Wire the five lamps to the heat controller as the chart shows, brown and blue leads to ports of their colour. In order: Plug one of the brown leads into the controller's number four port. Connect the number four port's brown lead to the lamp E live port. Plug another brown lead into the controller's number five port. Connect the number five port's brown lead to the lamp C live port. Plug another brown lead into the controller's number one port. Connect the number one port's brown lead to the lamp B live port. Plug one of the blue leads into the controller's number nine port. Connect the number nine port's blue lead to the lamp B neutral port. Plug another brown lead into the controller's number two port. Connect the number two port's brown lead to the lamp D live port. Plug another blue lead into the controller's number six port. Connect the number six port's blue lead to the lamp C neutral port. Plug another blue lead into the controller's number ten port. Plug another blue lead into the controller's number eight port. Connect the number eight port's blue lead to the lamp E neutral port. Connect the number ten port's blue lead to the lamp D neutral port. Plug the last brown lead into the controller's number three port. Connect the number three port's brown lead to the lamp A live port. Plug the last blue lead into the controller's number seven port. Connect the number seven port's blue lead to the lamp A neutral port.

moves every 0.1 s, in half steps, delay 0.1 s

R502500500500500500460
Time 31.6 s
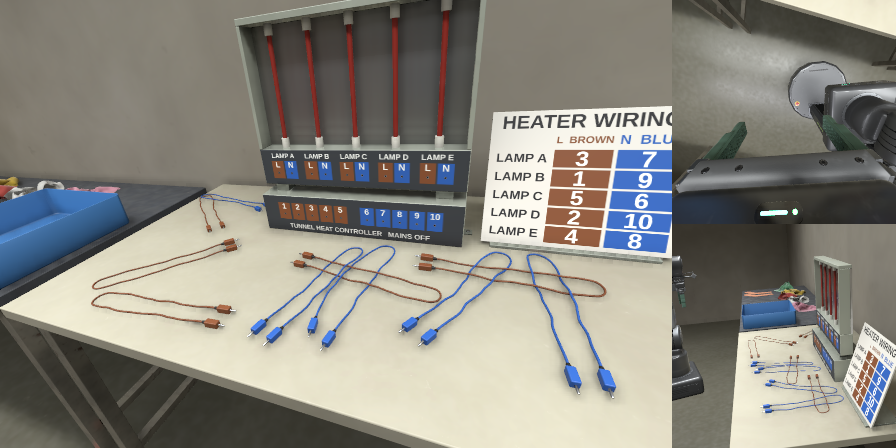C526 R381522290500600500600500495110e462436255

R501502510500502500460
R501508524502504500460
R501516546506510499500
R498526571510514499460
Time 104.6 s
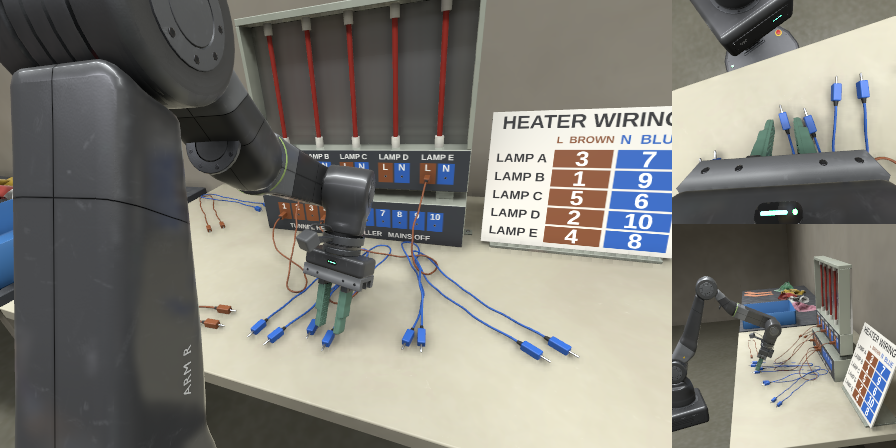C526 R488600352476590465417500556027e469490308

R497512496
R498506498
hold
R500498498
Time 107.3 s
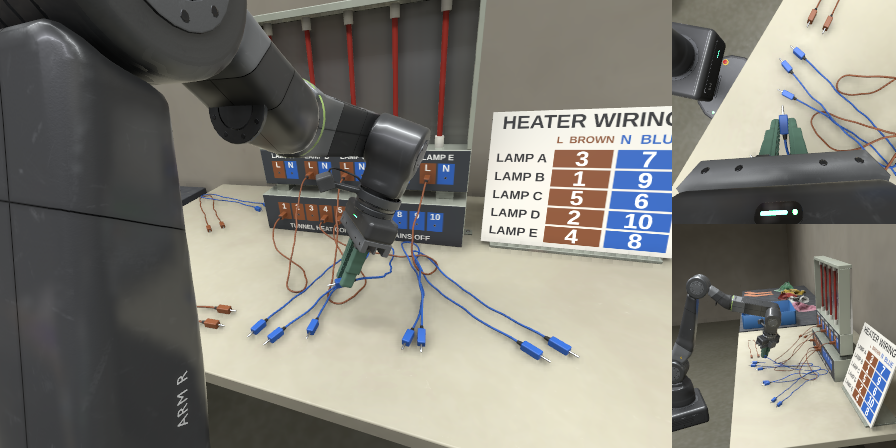C526 R498579362457590496491500600012e475485296

R544494538500576500500
R546494538502576500500
R546494538502576500500
R544494538500576500500
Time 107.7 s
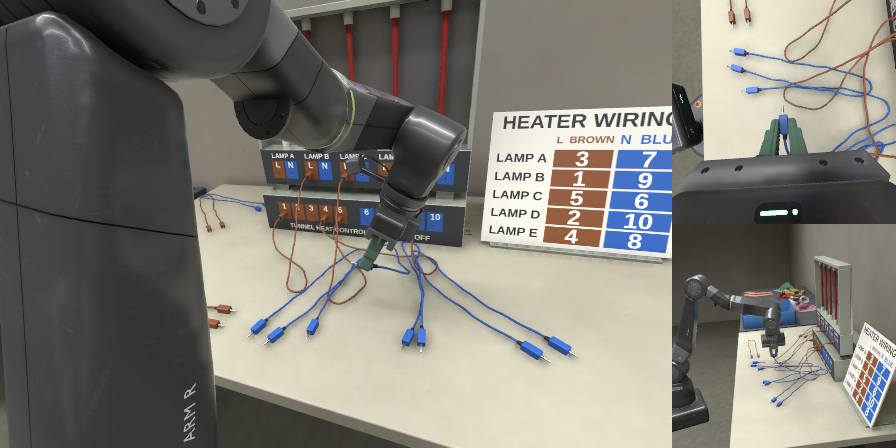C526 R507578370460590518541501591012e477485294

R544496538500576500500
R544496538502576498500
R542500540502576498500
R538504543500576500500
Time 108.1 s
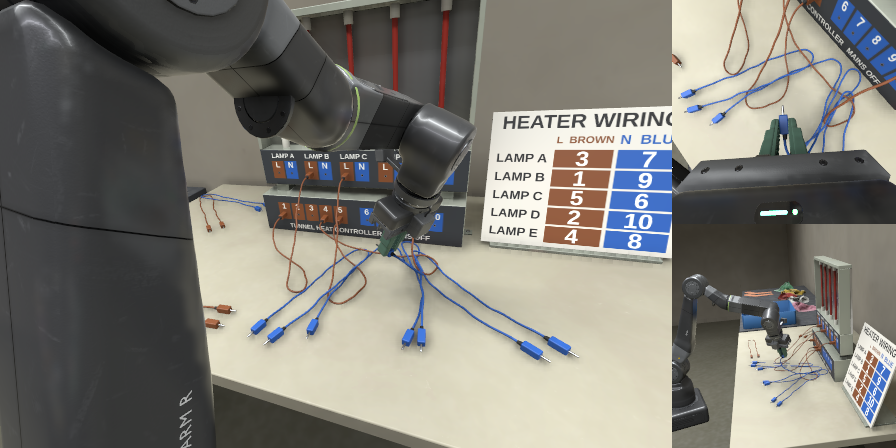C526 R518578379477590537585500553012e477484293

R536510543500574500500
R535514546502572498500
R529516546502564498500
R525516545502552498500
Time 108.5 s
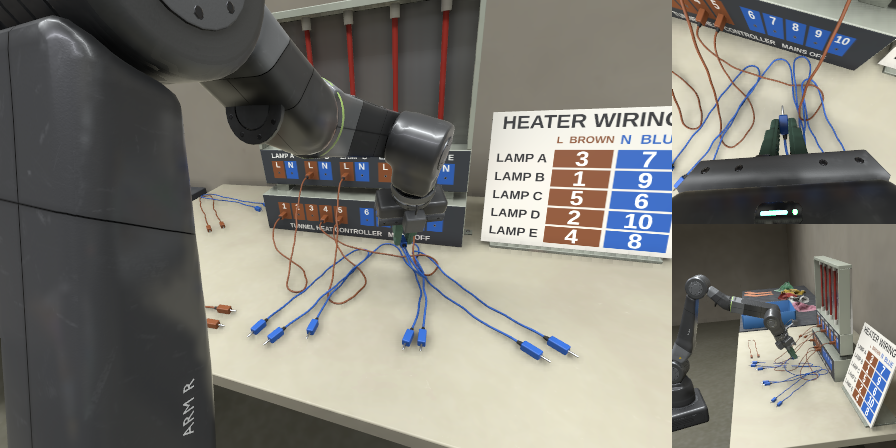C526 R526580389500590544600501498012e476486297

R520514538500536498500
R512512529500522500500
R507508521502512500500
R504504514500506500500
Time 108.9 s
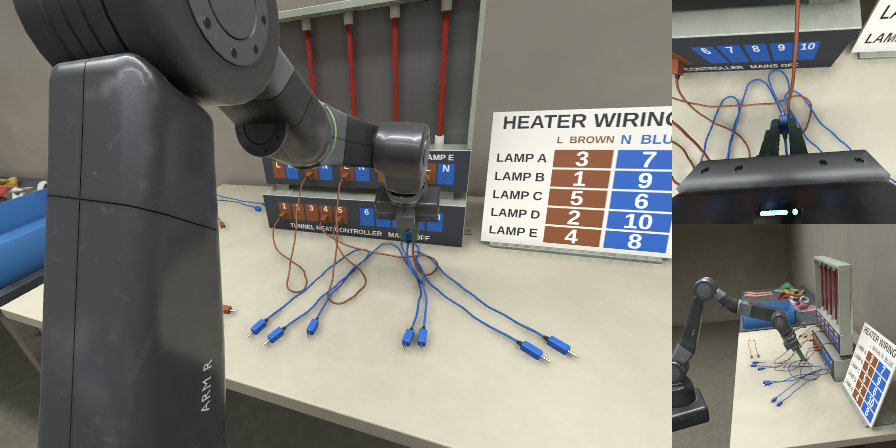C526 R531584398514590542595500467012e476490305

R503502506500504500500
R500500502
hold
R498498500
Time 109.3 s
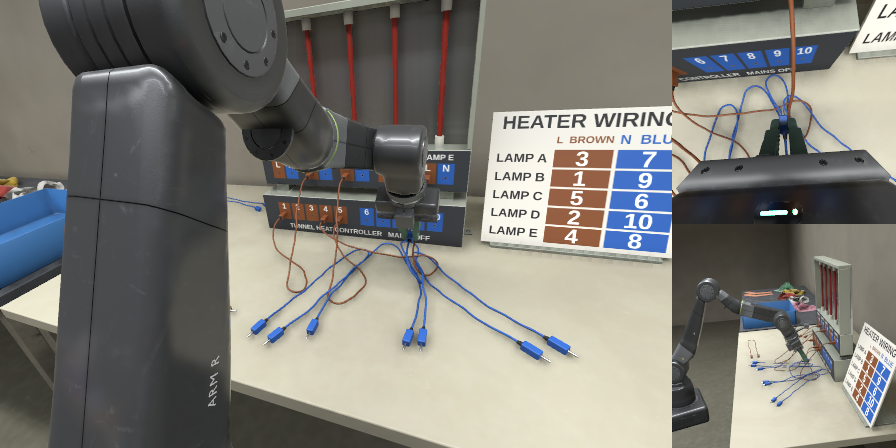C526 R532584400515590541594500465012e477491306

hold
hold
hold
R491500507
R484504518498502500500
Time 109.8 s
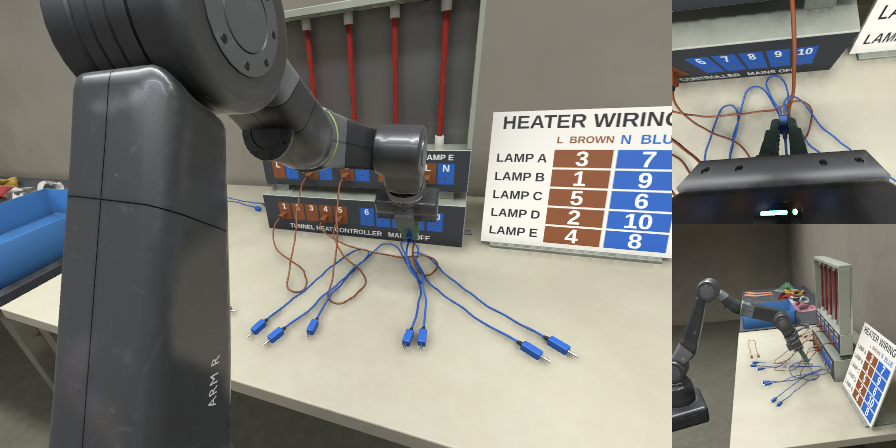C526 R532584400515590541594500465012e477491307

R492514531
R506524540
R515528546
R517524550
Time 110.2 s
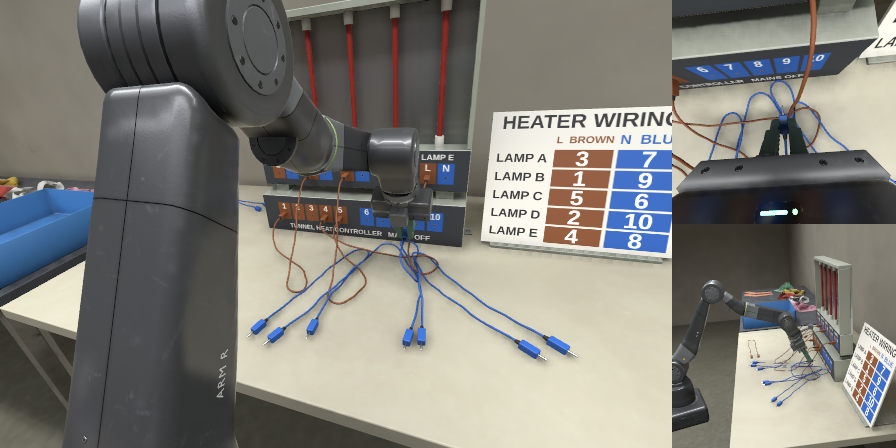C526 R531588407515590540593500464012e477495313

R517512550
R516502544
R518498524
R517496504
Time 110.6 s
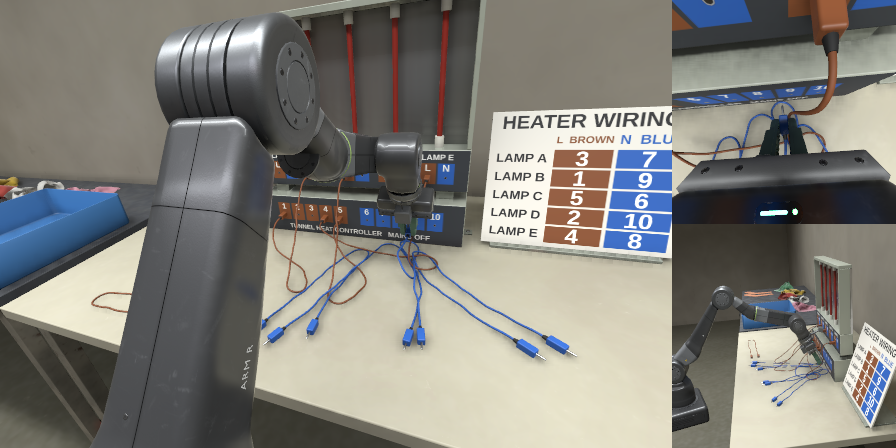C526 R535591418515590540593500464012e481502322

R514496496
R510498497
R506500499
R504498501
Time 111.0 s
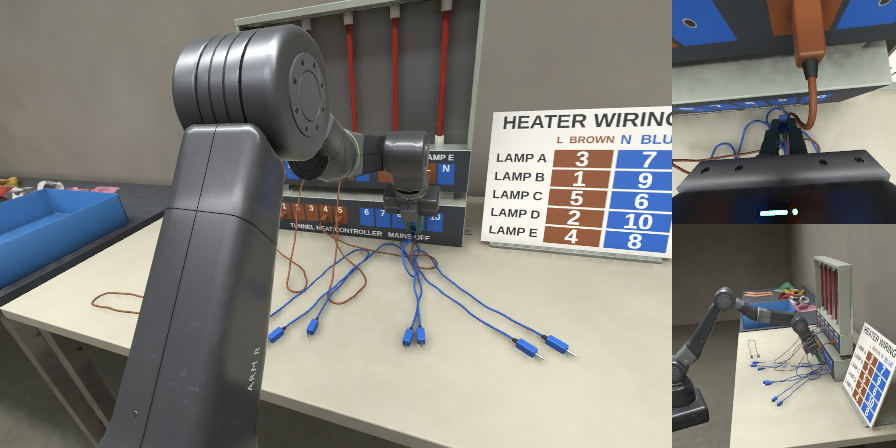C526 R538591419515590540593500464012e483503323

R503498506
R503498510
R504498514
R507498517
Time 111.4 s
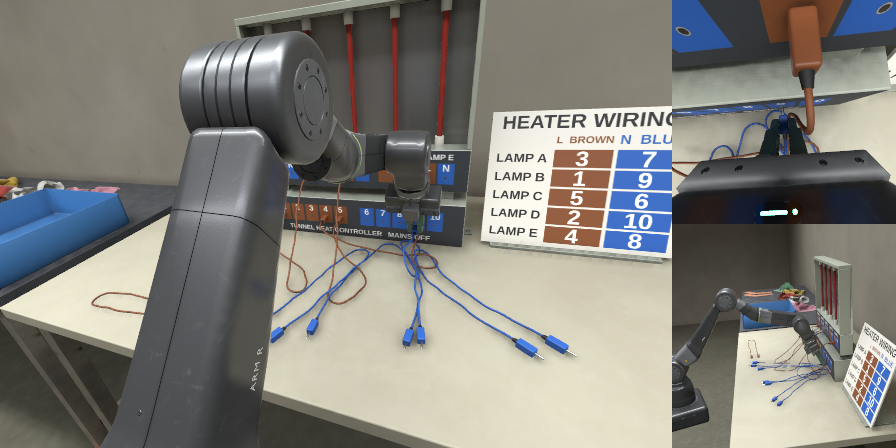C526 R539591420515590540593500464012e483504324

R507498521
R509498523
R509498521
R506500513506500497500
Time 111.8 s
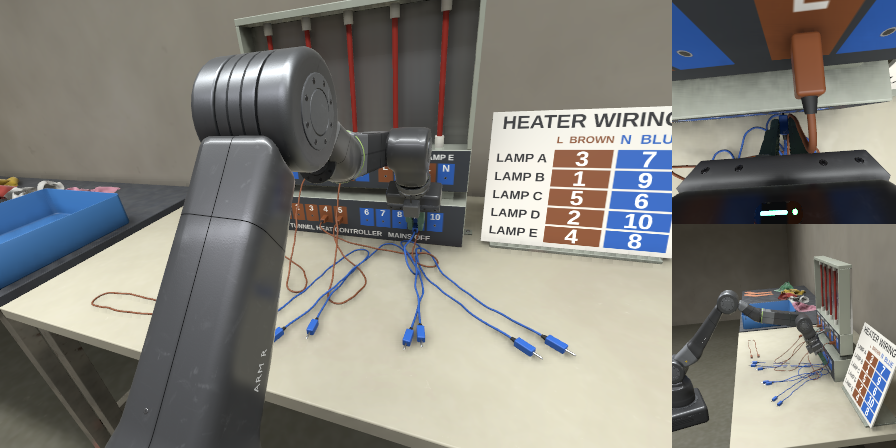C526 R540591423514591538593500464012e484507327

hold
hold
R503498504504500497500
R500498498502500498500
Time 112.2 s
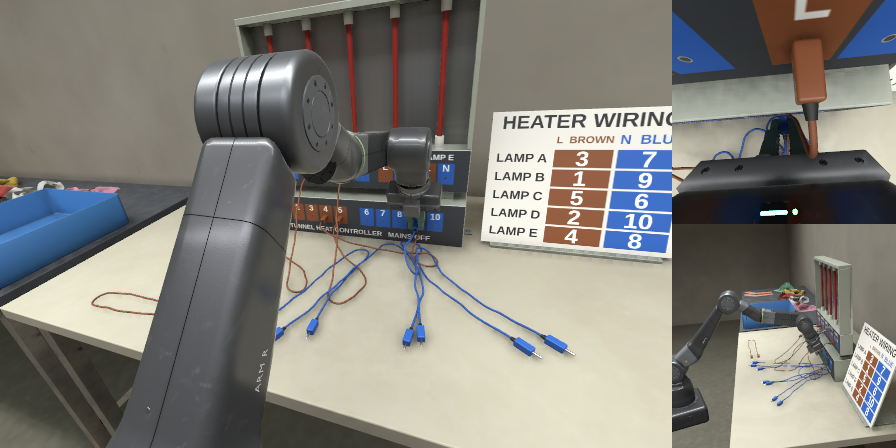C526 R540591423514591539593500464012e484507327

R499498496
hold
R500498498500500500500
hold
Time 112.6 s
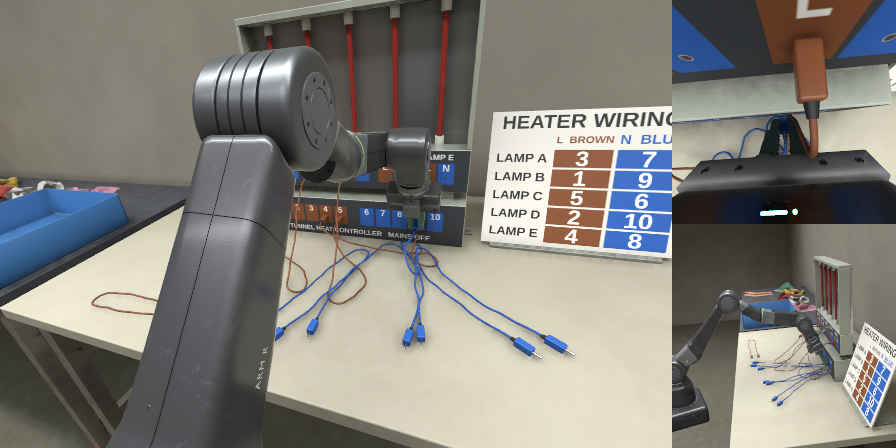C526 R540591423515591539594500465012e484507326

hold
hold
hold
R503498508504500499500
R507498517
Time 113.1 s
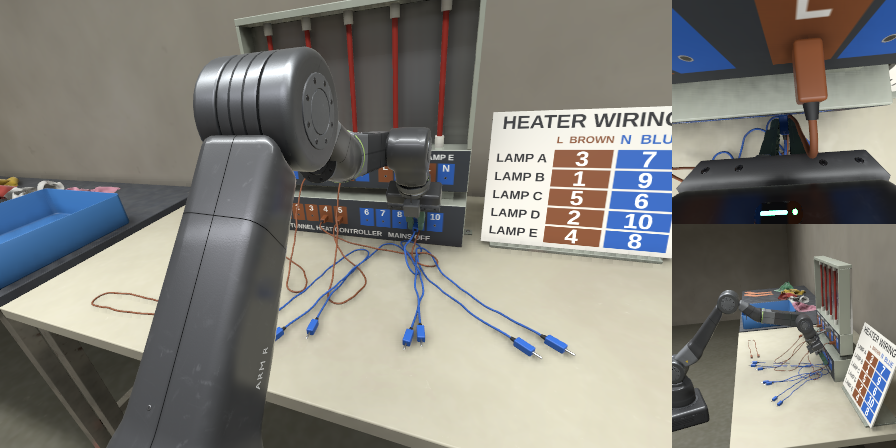C526 R540591423515591539594500465012e484507326

R507498519504500497500
hold
hold
R508500517511498494500
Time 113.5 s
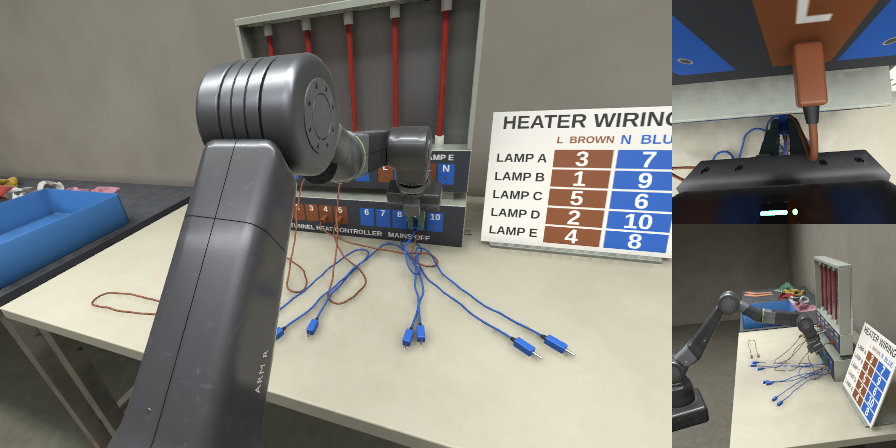C526 R540591423514592538594500465012e485508327

R508500517515498494500
R508500517515500494500
R507502517513502494500
R506500517506504497500
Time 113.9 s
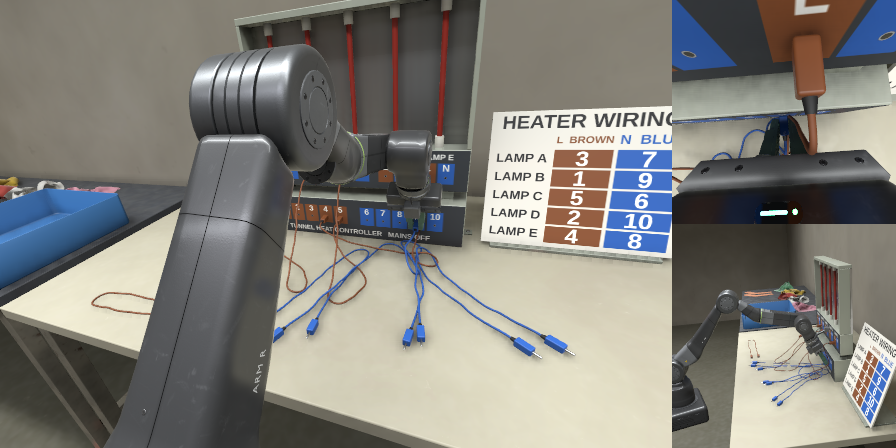C526 R540591423516589543594500465012e484506326

R506498517494504501500
R507496517490502503500
R507496517492498503500
R507498517504498499500
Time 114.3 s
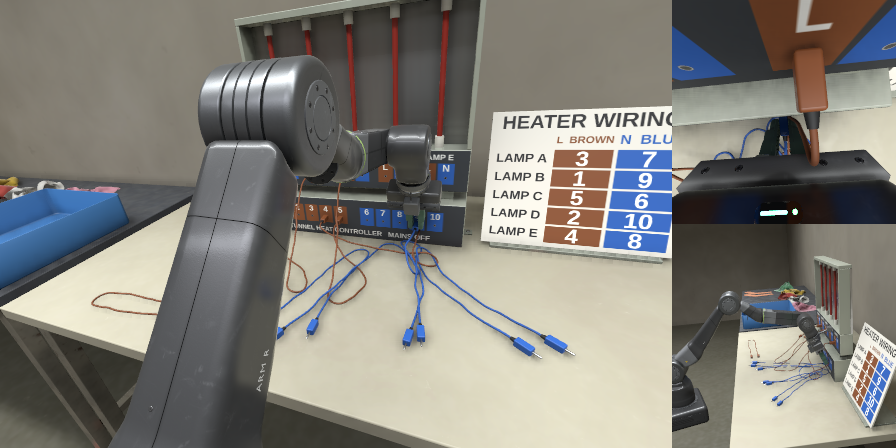C526 R540591423514593535593500464012e485508328

R507500517513500494500
R508500517513500494500
hold
hold
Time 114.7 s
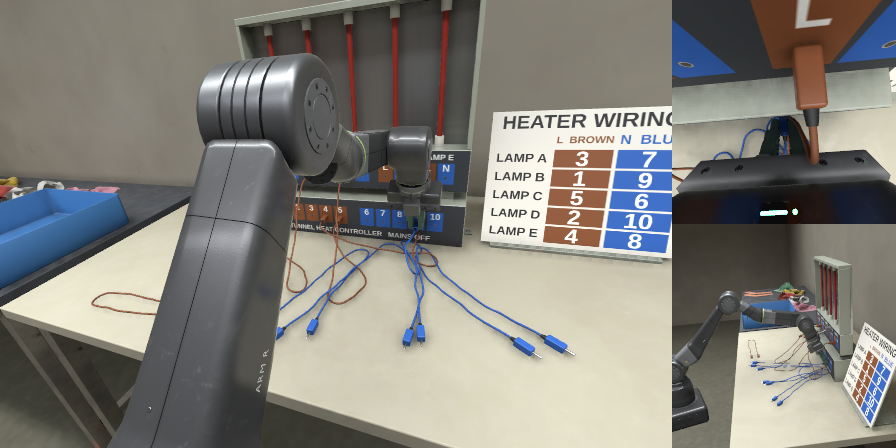C526 R540591423514591538594500465012e485508328

R503498508506500497500
R500498500504500497500
R500498498
hold
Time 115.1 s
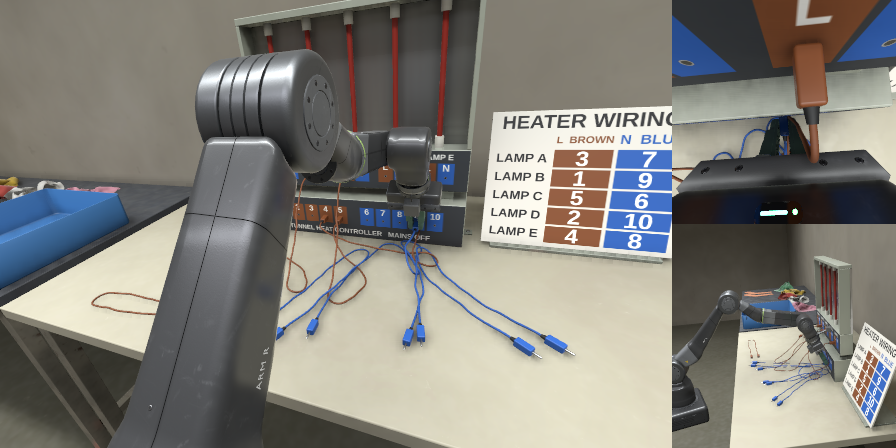C526 R540591423515591539594500465012e484507327

R500498498500500500500
hold
hold
R500498498500500500515
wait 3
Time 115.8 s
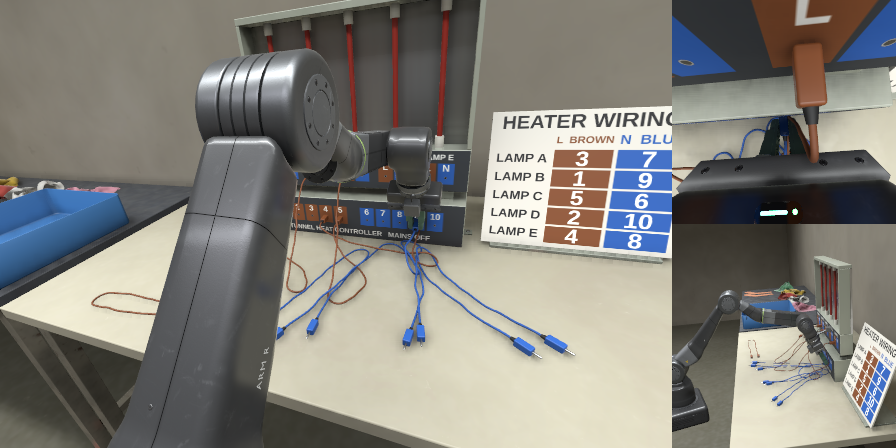C526 R540591423514591539594500465022e484507327

hold
hold
hold
hold
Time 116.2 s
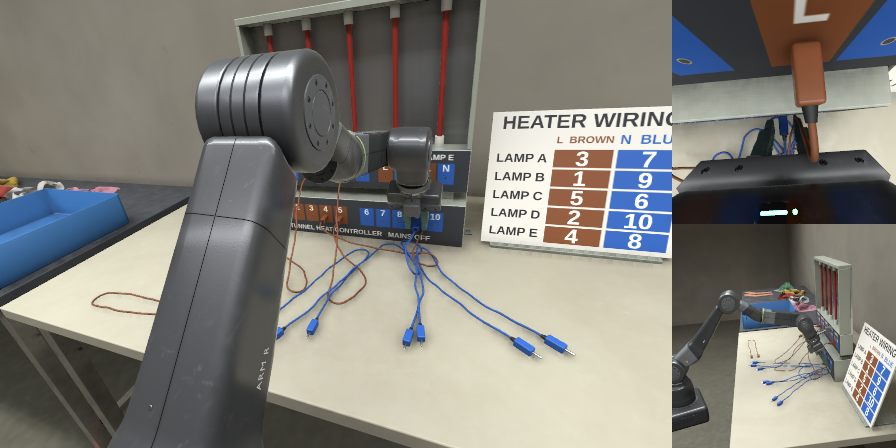C526 R540591423514591538594500465027e484507327

R498496500
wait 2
R495492491
R491484481502496500500
R485472466502490500500
R481464454500484500500
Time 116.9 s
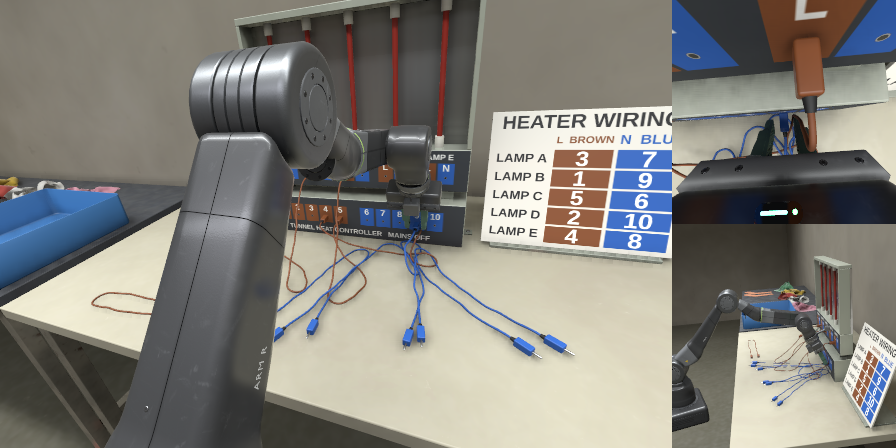C526 R539589421514591539594500466027e484505325

R474460445500472500500
R469458442500456500500
R465460442500440500500
R466464444498430500500
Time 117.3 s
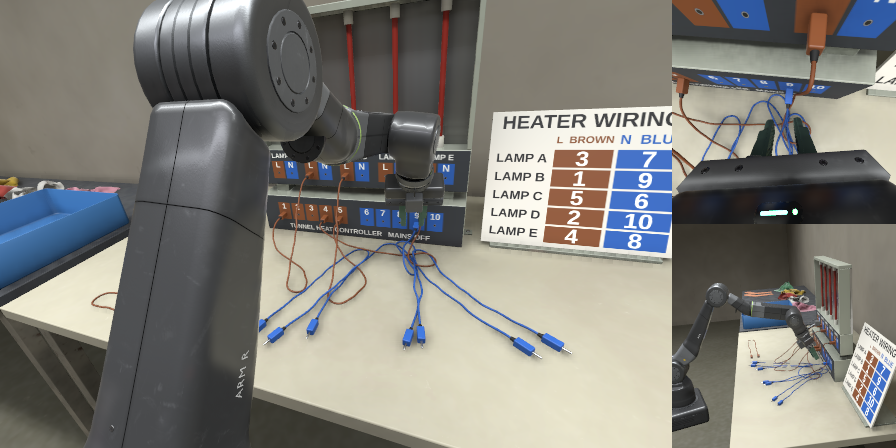C526 R533580409503591542600500493027e481494311

R462470449498424500500
R460474449500422500500
R455484452500422500500
R451494452500420502500
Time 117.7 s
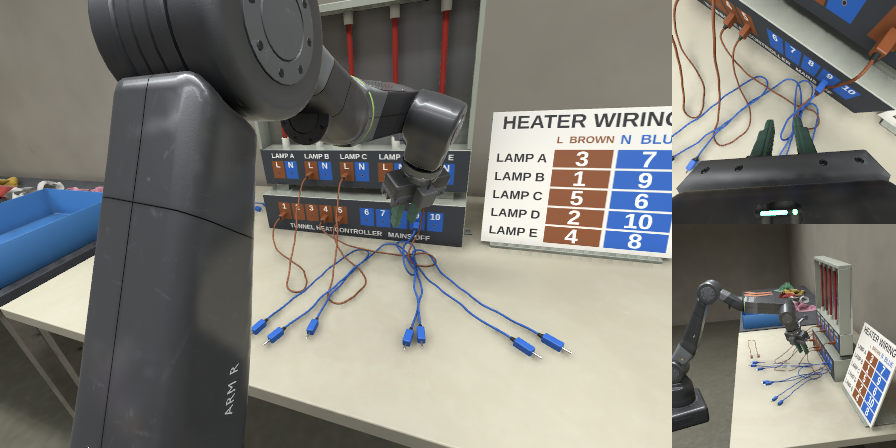C526 R526575399483591538591499542027e482492306

R445502455498420502500
R443506456498422500500
R441508456500422500500
R443510456500420500500
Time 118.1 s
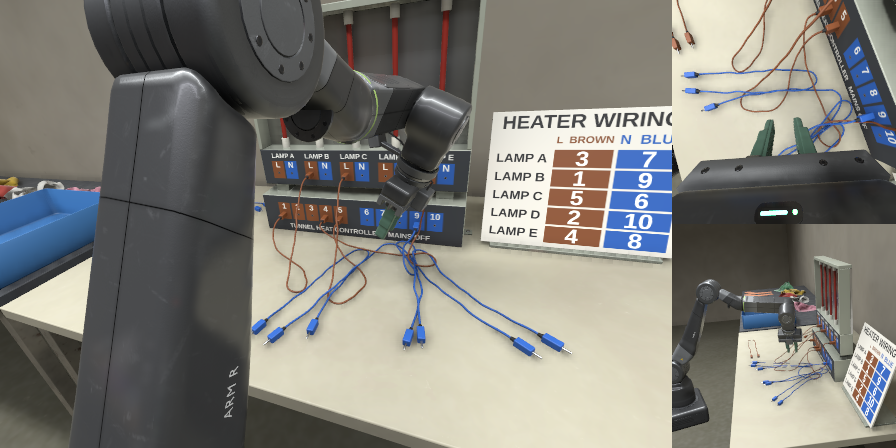C526 R514575388463591519544500590027e481492306

R443510456498420500500
R443510456498422500500
R443508456500422500500
R443508456500422502500
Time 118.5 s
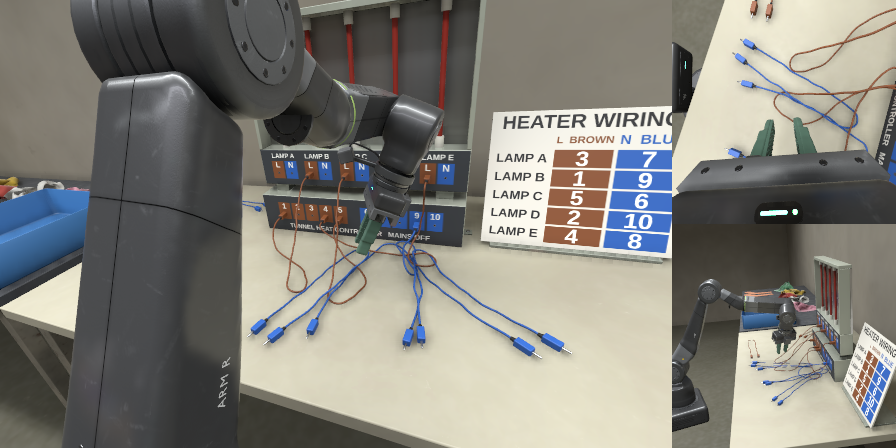C526 R503577379458591497492500600027e478492308

R445510455498424500500
R447512457500428500500
R450520459500438500500
R456528462500450500500
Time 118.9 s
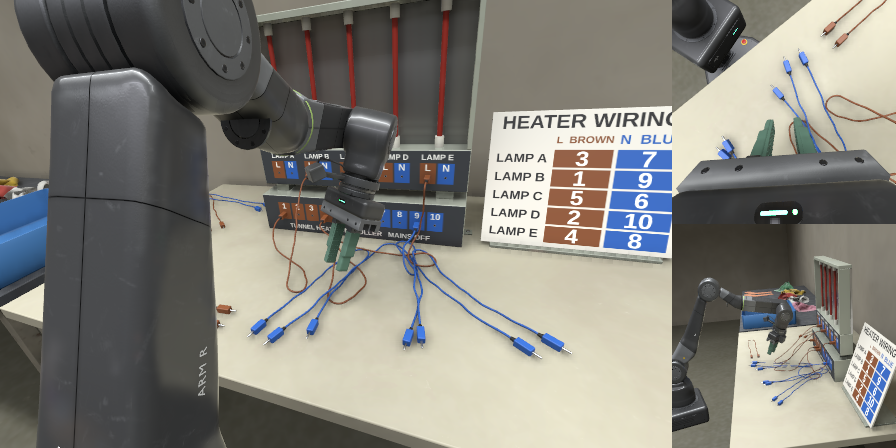C526 R489580369468591472433500574027e469490308

R467528468500466500500
R476526475500480500500
R483522482500488500500
R490516489500494500500
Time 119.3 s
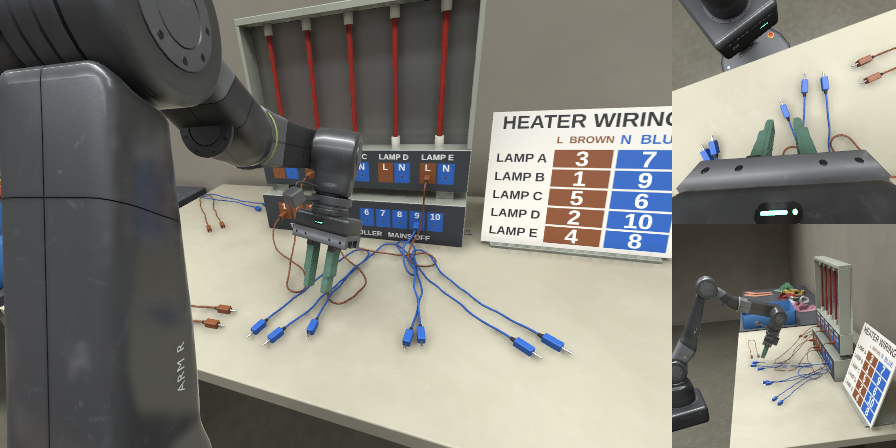C526 R483586363476591466418500557027e466489307

R493508493
R495504495500498500500
hold
hold
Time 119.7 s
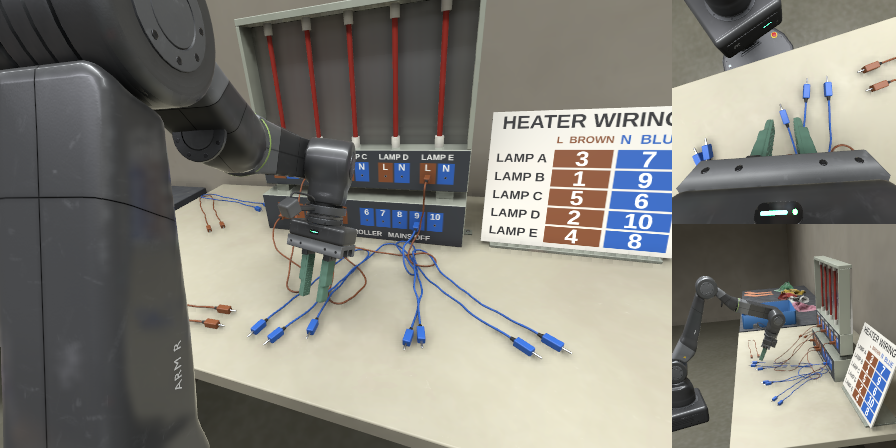C526 R481589361477591464416500554027e465489307

hold
R497510496
R495524495500498500500
R495538493500496500500
R495544491
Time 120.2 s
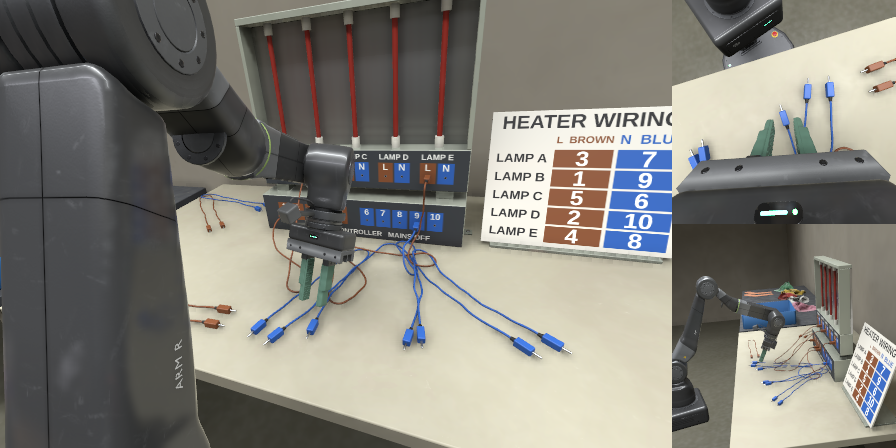C526 R481593361477590464415500553027e465490309

R495542491500498500500
R495534493
R497522494
R497510496
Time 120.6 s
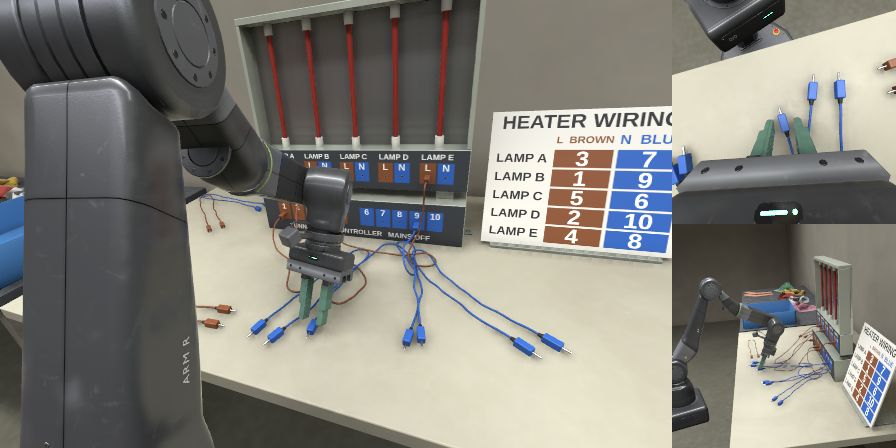C526 R480601359478590463415500552027e465492312

R497504496
hold
hold
R500498500500500500473
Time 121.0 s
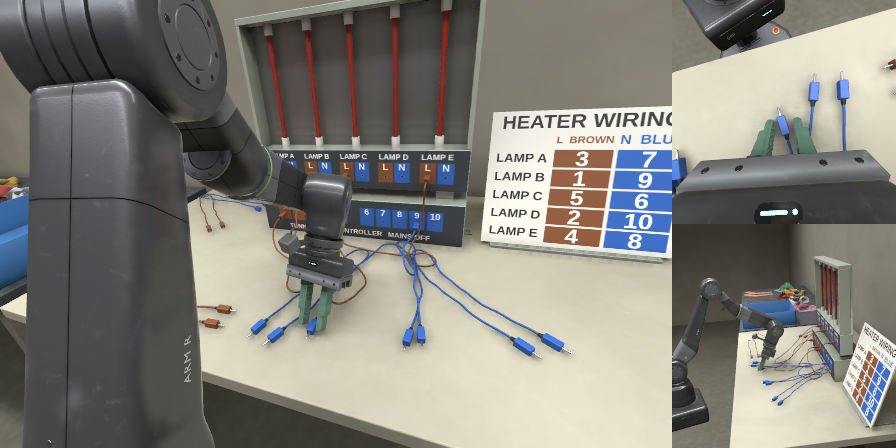C526 R479603359478590464415500552027e465492312

hold
R500500498
hold
hold
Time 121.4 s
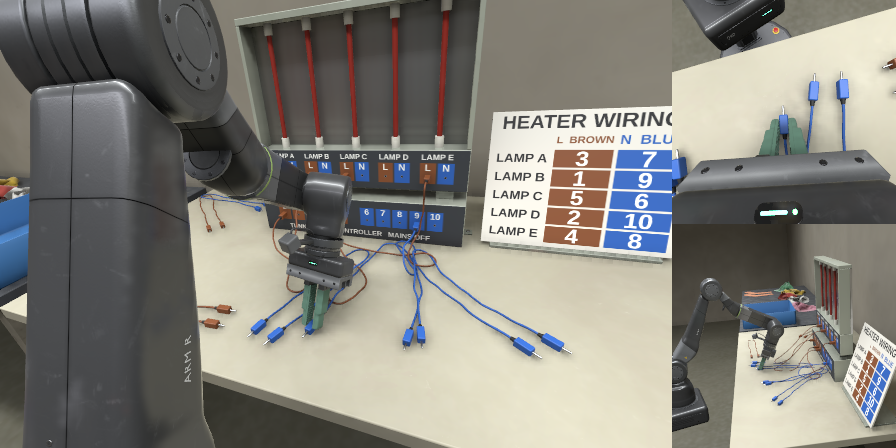C526 R479603359478590464415500552012e465492312

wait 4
R500490498
R500478498500502500500
R500460500502508500500
R501446504502514500500
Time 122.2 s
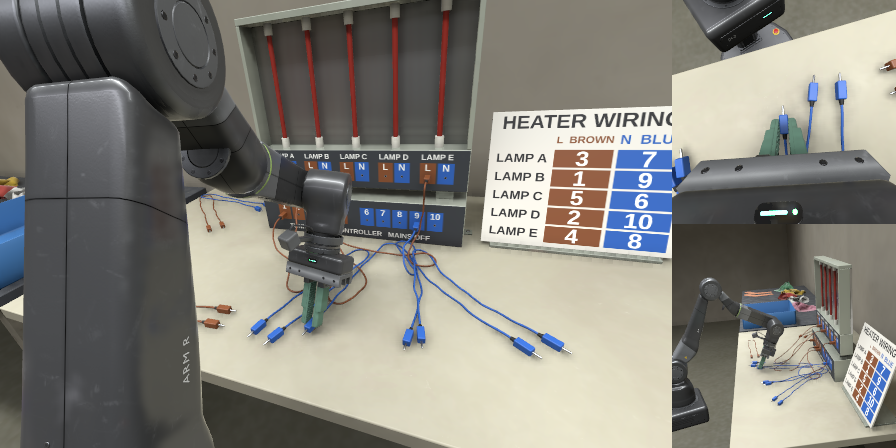C526 R479599359477590464416500554012e465490309

R500438514500526500500
R499438524498538500500
R499446536498552500500
R501452546500564502500
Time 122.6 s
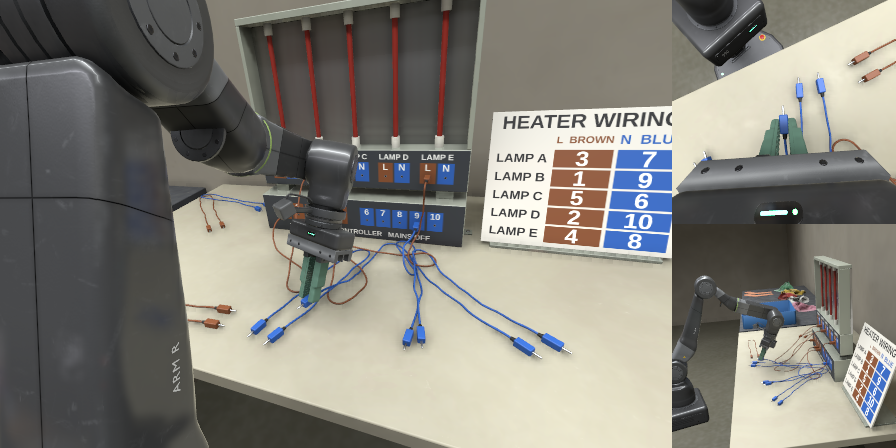C526 R480588362471591469427500569012e466488306

R500460555500570502500
R500468557500572500500
R499474561500572500500
R497476563502572500500
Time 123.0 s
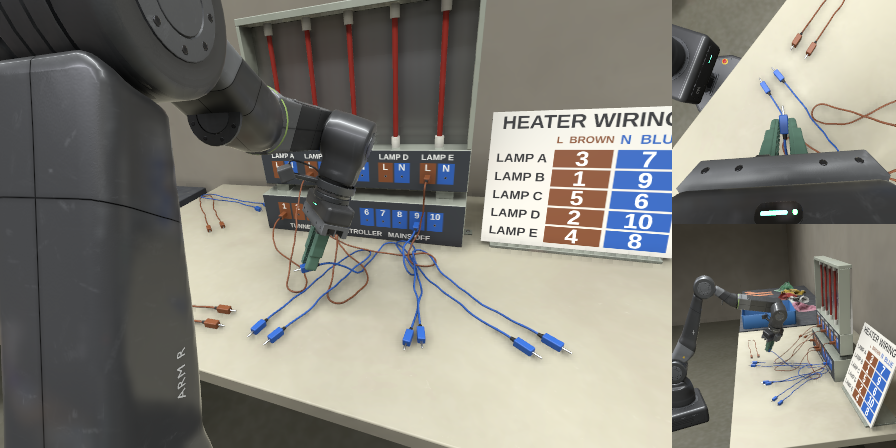C526 R480579374459590487471501596012e468488304

R497478563502572500500
R497476563500572502500
R497476565500572502500
R499474563502574500500
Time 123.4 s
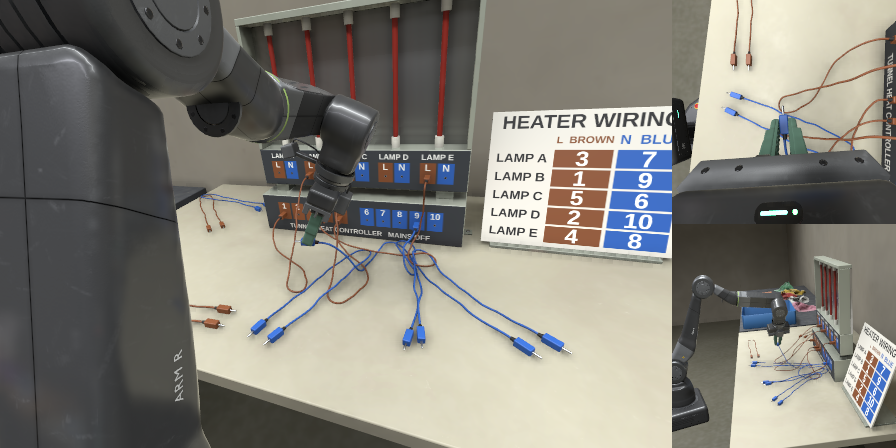C526 R479574389458590511527501596012e468487303

R499472561502574500500
R497472561502572500500
R497474563500572500500
R497476563500572500500
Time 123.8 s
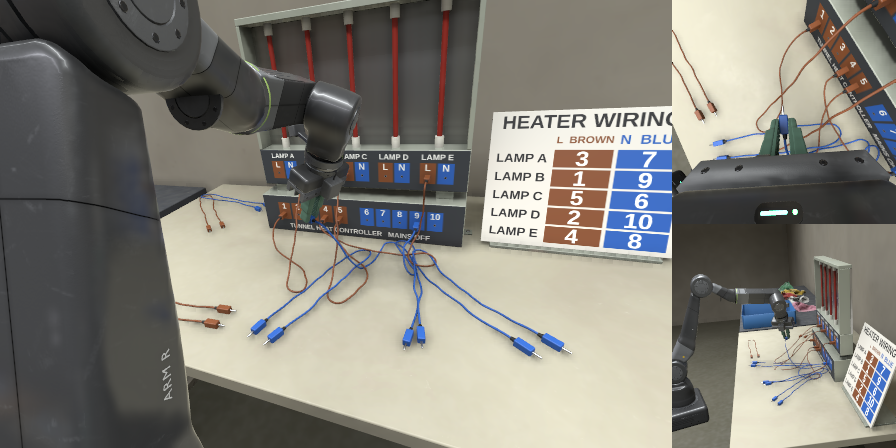C526 R479568404470590532574500567012e465486302

R497480565502572500500
R497484565502572500500
R497488565502570500500
R499492563502568498500
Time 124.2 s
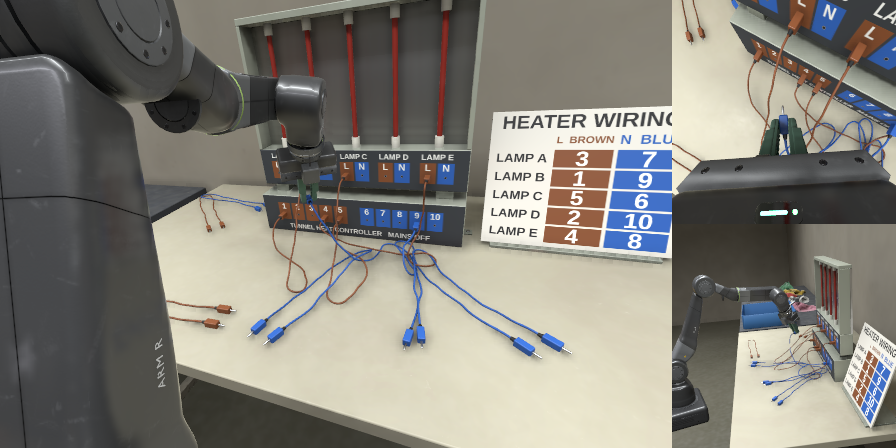C526 R479564418492590543598501518012e460488306

R505494560500558498500
R508496555500544500500
R508498545502530500500
R508498531502518500500
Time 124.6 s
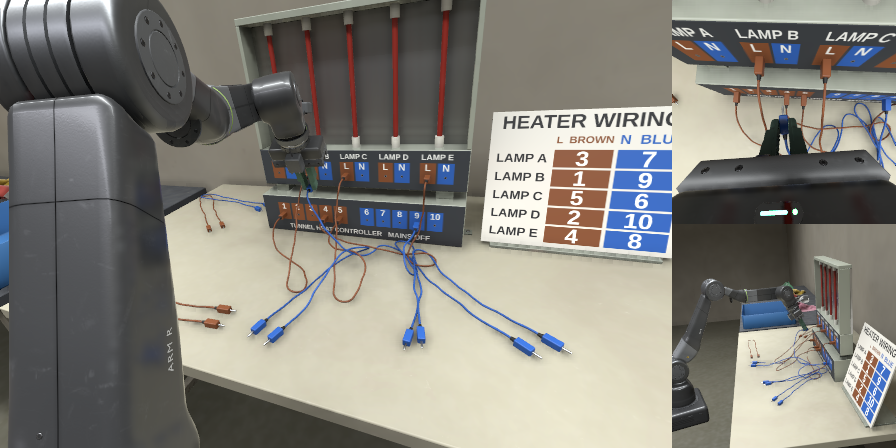C526 R479563432511590542597500474012e456495318

R509498521502510500500
R506498513
R503498508500502500500
hold
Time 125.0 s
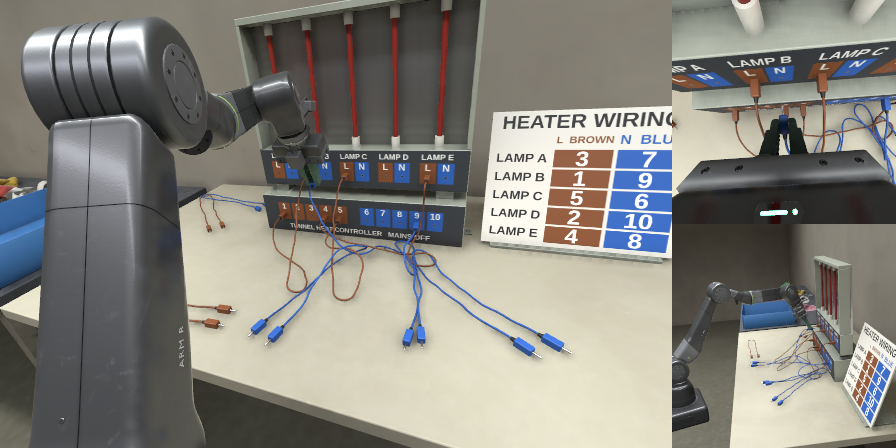C526 R481563438515590541594500465012e456500324

R502498500
hold
hold
hold
